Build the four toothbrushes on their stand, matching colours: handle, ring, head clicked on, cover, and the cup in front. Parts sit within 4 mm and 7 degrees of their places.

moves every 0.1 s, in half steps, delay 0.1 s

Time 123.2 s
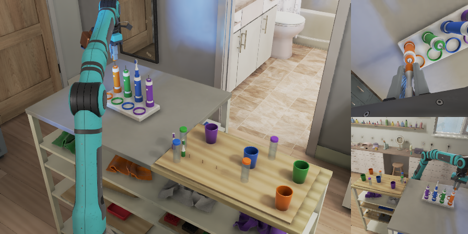C533 R424697670500600499560500420014

R502496496
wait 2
R500500497
R499506498
R499512498
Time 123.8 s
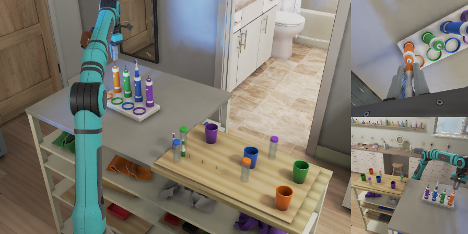C533 R424697669500600499560500420014

R500518497
R500524497
R500530497503500500500
R500534497
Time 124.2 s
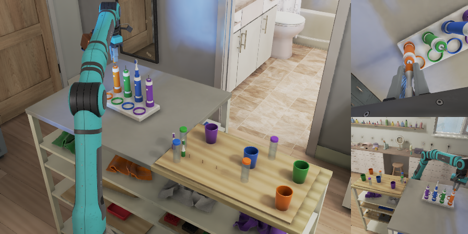C533 R424700669500600499560499420014

R500540497
R502532499500500500500
R502528499
R502508499
